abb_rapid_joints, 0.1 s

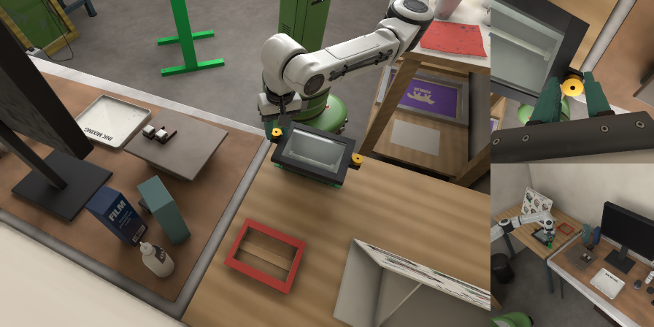R joints 49 89 83 45 -84 -94 109, 498 -630 132, 0 0 -100, -38 -92 0, 34. Torso joints 318. Base. Camera 872 -969 692, -49 31 -81, 56 83 -3
MoveAbsJ [49.0,89.0,83.2,44.8,-84.4,-94.2,108.9], vmax, fine, tool0;
g_MoveTo 34.1;
Set_torso [317.5];
Set_base [0.0,0.0,0.0];

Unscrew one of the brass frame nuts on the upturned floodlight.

MoveAbsJ [49.1,88.6,82.2,44.8,-83.4,-94.5,137.4], vmax, fine, tool0;
Set_base [0.0,0.1,0.0];
